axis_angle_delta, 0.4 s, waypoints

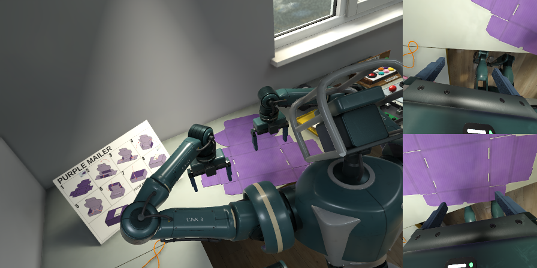R 414 43 954, 0 0 -100, 0 -100 0, 110. L 277 311 985, 0 0 -100, 0 -100 0, 110. Base. Camera -367 358 1698, 79 -6 -61, -22 -96 -19

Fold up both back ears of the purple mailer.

left position: 6.4 5.3 -1.1; rotation: -0.81 -0.25 0.53 20.4
base: 0.0 0.0 0.0
